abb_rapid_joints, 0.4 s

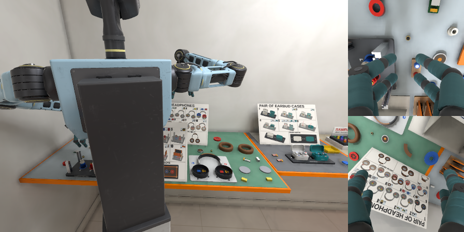R joints 109 94 -90 129 -79 105 127, 332 -361 379, 0 0 -100, 0 100 0, 112, tips 19 -66 131, 19 66 131, -19 66 131, -19 -66 131. L joints 74 48 -102 97 -104 68 29, 454 213 107, -1 0 -100, 91 -41 -1, 28, tips 19 22 131, 19 -22 131, -19 -22 131, -19 22 131. Torso joints 846. Base. Camera -522 27 590, 87 -35 -35, -37 -93 0
T_ROB_R: MoveAbsJ [108.8,94.0,-90.0,129.2,-79.0,105.3,126.6], vmax, fine, tool0;
T_ROB_R: g_MoveTo 111.7;
T_ROB_R: Set_thumb [18.6,-65.9,131.1];
T_ROB_R: Set_index [18.6,65.7,131.2];
T_ROB_R: Set_middle [-18.6,65.7,131.2];
T_ROB_R: Set_ring [-18.6,-65.7,131.2];
T_ROB_L: MoveAbsJ [73.6,47.8,-101.9,96.8,-104.4,67.8,29.0], vmax, fine, tool0;
T_ROB_L: g_MoveTo 28.1;
T_ROB_L: Set_thumb [18.6,22.1,131.3];
T_ROB_L: Set_index [18.6,-22.2,131.3];
T_ROB_L: Set_middle [-18.6,-21.9,131.2];
T_ROB_L: Set_ring [-18.6,21.6,131.4];
Set_torso [846.4];
Set_base [0.0,0.0,0.0];

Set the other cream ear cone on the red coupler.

T_ROB_R: MoveAbsJ [108.8,94.1,-90.0,129.2,-79.0,105.3,126.5], vmax, fine, tool0;
T_ROB_L: MoveAbsJ [72.9,36.2,-101.6,74.2,-98.0,65.6,-31.1], vmax, fine, tool0;
T_ROB_L: g_MoveTo 27.9;
T_ROB_L: Set_index [18.6,-22.1,131.4];
T_ROB_L: Set_middle [-18.6,-21.9,130.3];
T_ROB_L: Set_ring [-18.6,21.7,130.5];
